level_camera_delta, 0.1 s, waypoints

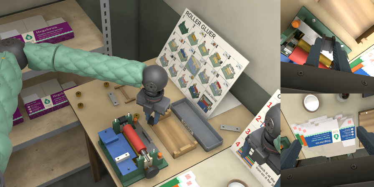R 335 800 476, 0 100 0, 49 0 -87, 110. L 57 967 787, 0 100 0, 86 0 -51, 24. Base. Camera 1103, 1 73 69, 100 -1 0

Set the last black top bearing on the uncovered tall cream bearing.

R500500500500500500500 L491482444500520500476 B500499500
